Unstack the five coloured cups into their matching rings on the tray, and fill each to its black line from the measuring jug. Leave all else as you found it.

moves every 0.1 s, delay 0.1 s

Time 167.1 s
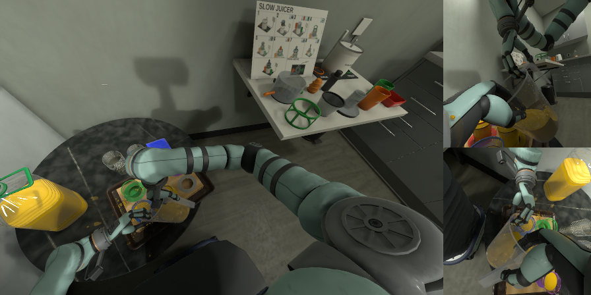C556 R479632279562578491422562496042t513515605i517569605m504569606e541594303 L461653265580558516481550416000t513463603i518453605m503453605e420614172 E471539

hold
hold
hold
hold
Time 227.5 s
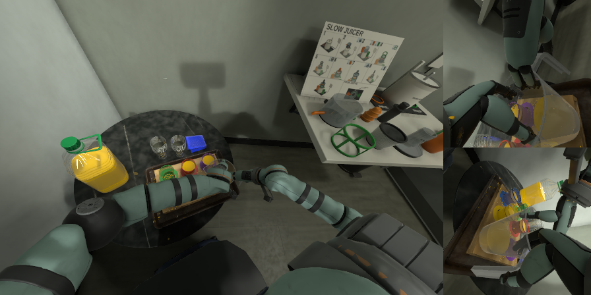C555 R543652313506593536401502513045t512511605i518567606m504569606e617593251 L520651315487599506462501408080t512503605i518411604m504409604e453587259 E471539

hold
Lt503535480
hold
hold
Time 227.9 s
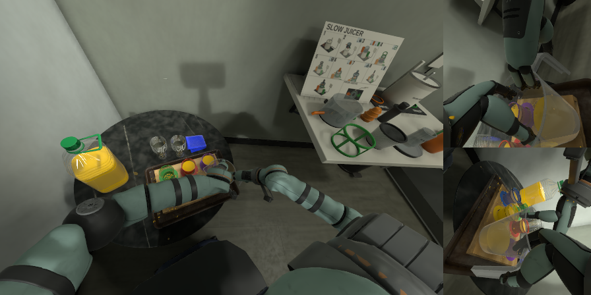C555 R543652313506593536401502513045t512511605i518567606m504569606e617593251 L521651315488599506462501408080t512503605i517411604m504409604e453587258 E471539

R501497498 L498497500t502535480
R501495498 L498495500t503535480
R501494498 L498493500t504535480
R501493498 L498493499
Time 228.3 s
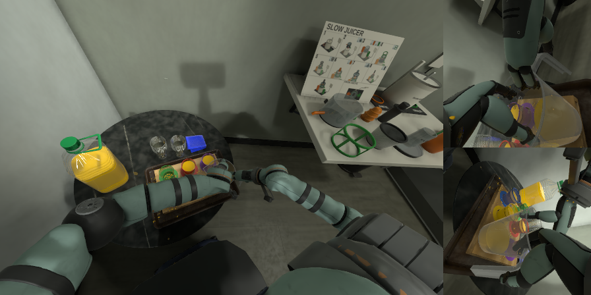C556 R543651313507593536401502513045t512511605i518567606m504569606e617593250 L521651315488599506462501408081t511503605i517411604m503409604e453586258 E471539

R500492498 L497493499t504534480m494470484
R500493499t507535490i498476494 L498494500
R501495499 L498496500
Lt503532481
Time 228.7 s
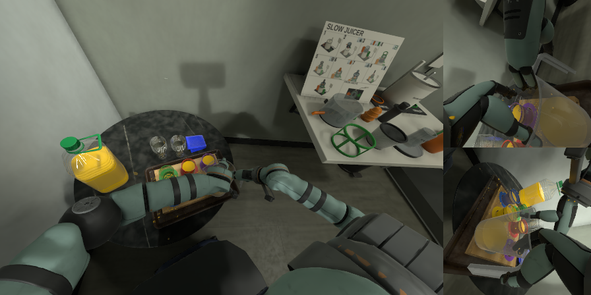C556 R543650313507593535401502513045t511511605i519567606m504569606e618592251 L521648315488599506462501408081t514506604i517411604m504406602e452586259 E471539

Lt504532481
Lt503532481m493472486
Lt502531481
Lm493472487
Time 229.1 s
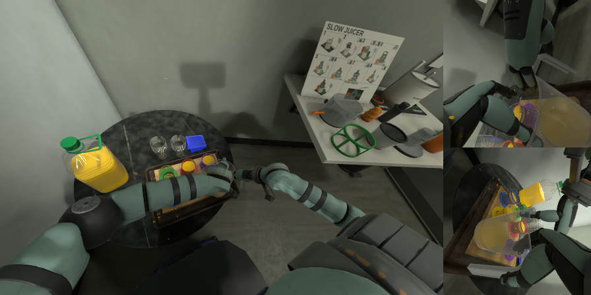C556 R543649313507593535401503513045t511511605i518567606m504569606e618592251 L521648315488599506462501408081t515507604i517411604m504406602e451586259 E471539

Lt501531481
Lm493473487
Lt500532481
Rt509535490 Lt500531481m493474487
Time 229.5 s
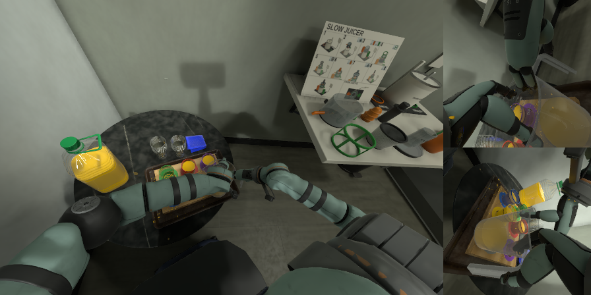C556 R543649313507593535401503513045t511511605i518567606m504569606e618592251 L521648314488599506462501408081t514507604i517410604m504406603e451586259 E471539

Lt499531481
Lt497531481
Lt497531481
hold
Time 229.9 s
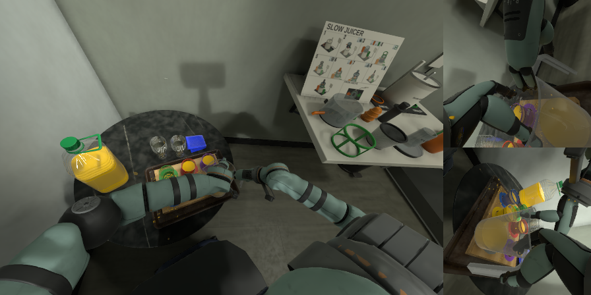C556 R543649313507593535401503513045t512511605i518567606m504569606e618592251 L521648315488599506462501408081t513507604i517410604m504406603e451586259 E471539

Lm493475488
hold
hold
hold
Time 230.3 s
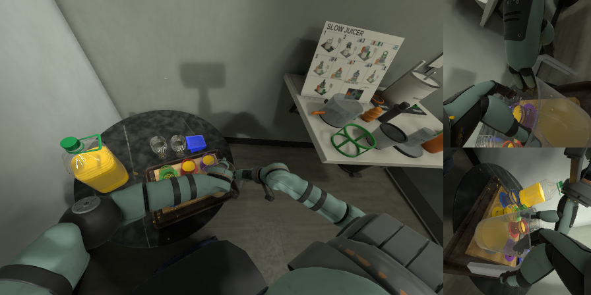C556 R543649313507593535401503513045t513511605i518567606m504569606e618592251 L521648315488599506462501408081t512507604i517410604m504406603e452586259 E471539

Lt499531481
Lt500531481m493476488
Lm493476489
hold
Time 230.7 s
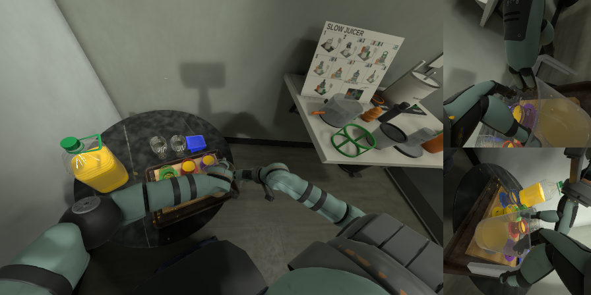C556 R543649313507593535401503513045t513511605i518567606m504569606e618592251 L521648315488599506462501408081t512507604i517410604m503406603e452586259 E471539

hold
Lt500531481m493476489
hold
hold
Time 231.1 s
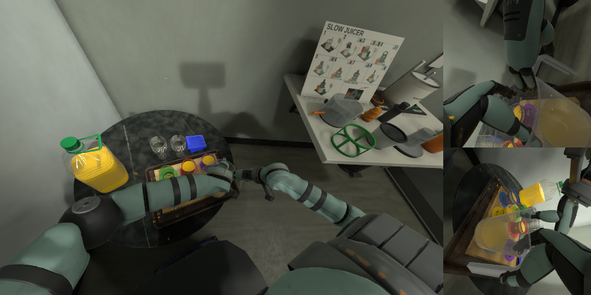C556 R543649313507593535401503513045t513511605i518567606m504569606e618592251 L521648315488599506462501408081t513507604i518410604m503406604e451586259 E471539

Lt500531481m493477489
Li500498499
hold
Lt501531481
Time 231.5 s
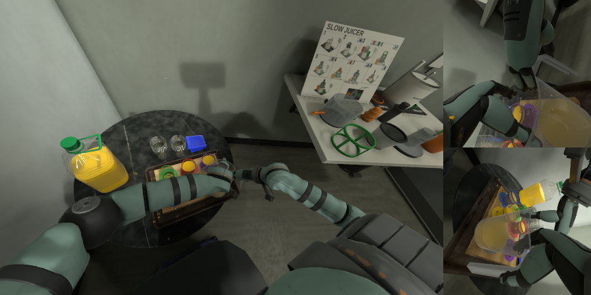C556 R543649313507593535401503513045t513511605i518567606m504569606e618592251 L521648315488599506462501408081t513507604i518409604m503406604e451586259 E471539

hold
Rt506535489m499484496
hold
hold
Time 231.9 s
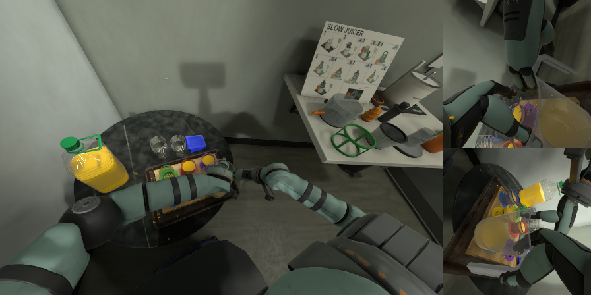C556 R543649313507593535401503513045t513511605i518567606m504569606e618592252 L521648315488599506462501408081t513508604i517410604m503407604e451586259 E471539

R501494499503501501500 L497495499501498501500
R501491499505500501500 L497492499502498501500
R501488498507500501500 L498489499504498501500
R501485498509500502500e499503484 L498485498506498502500
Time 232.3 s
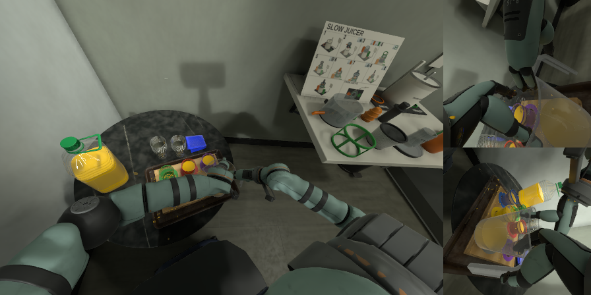C556 R543648313506593537401502512045t512511605i518567606m504569606e618592250 L521647314488599509462503407081t514508604i517410604m503407604e451586259 E471539

R501482498510500502500 L497481498507498502500m493477489e496491505
R501479498510500502500 L497479498507498502500e496485509
R502477498509500501500 L498477498506498502500e497487507
R502477499507500501500 L498478499504498501500e497492505
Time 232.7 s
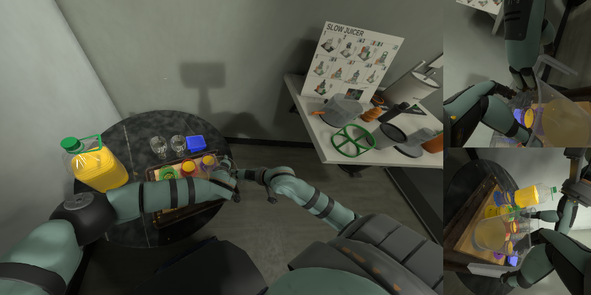C556 R542642313504588548401499511045t512511605i518567606m504570606e619592245 L521639314486597520463514408081t514508604i517410604m503407603e449583261 E471539

R501478499 L497479500
R501480499503501501500 L497481500500499501500
R501483499 L497484500m494475490
R501487499 L497488500
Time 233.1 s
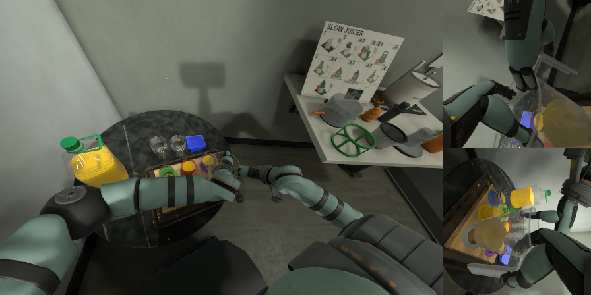C556 R543633313503585552401497511045t512511605i518567606m504570606e621589244 L521631314485596525463518409081t514509604i517409604m503408603e447580262 E471539

R501492499 Lt499530482m494475489
R501495499 L497497500
Li500498499
Rt509534490
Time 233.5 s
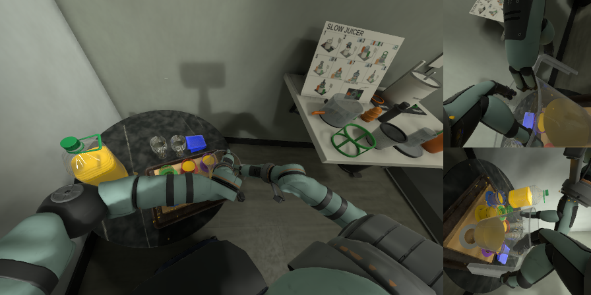C556 R543631313504585552401497511045t512511605i518567606m504570606e621588244 L521628314485596525463518409081t514509604i517409604m503408604e447579263 E471539

hold
Lm494475488
Lt499530482
hold
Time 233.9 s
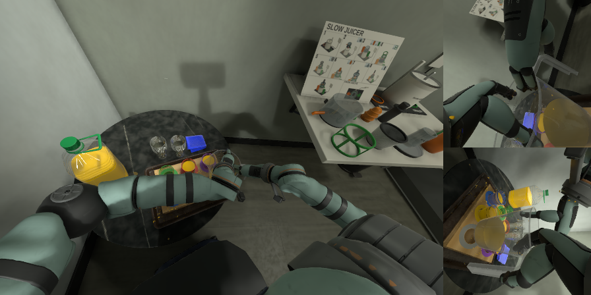C556 R543630313504585552401497511045t512511605i518567606m504570606e621588244 L521628314485596525463518409081t514509604i517410604m503408604e447579263 E471539

Lm494474487
Lt498530482
hold
hold
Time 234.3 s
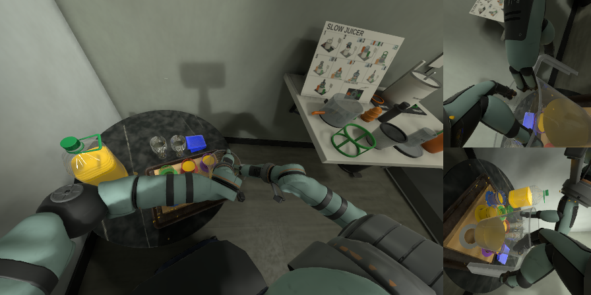C556 R543630313504585552401498511045t513511605i518567606m504570606e621588244 L521628314485596525463518409081t514508604i517410604m504407604e447579263 E471539

hold
hold
hold
hold
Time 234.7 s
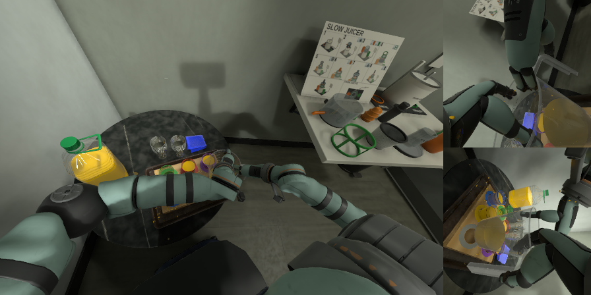C556 R543630313504585552401498511045t513511605i518567606m504570606e621588244 L521628314485596525463518409081t513508604i517410604m504407604e447579263 E471539

hold
hold
hold
hold
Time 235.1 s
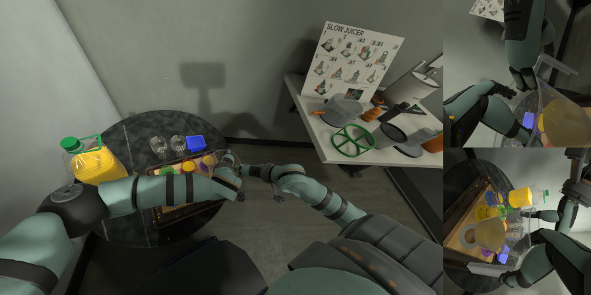C556 R543630313504585552401498511045t513511605i518567606m504569606e621588244 L521628314485596525463518409081t513508604i517409604m504407604e447579263 E471539

hold
hold
Lm494475487
hold
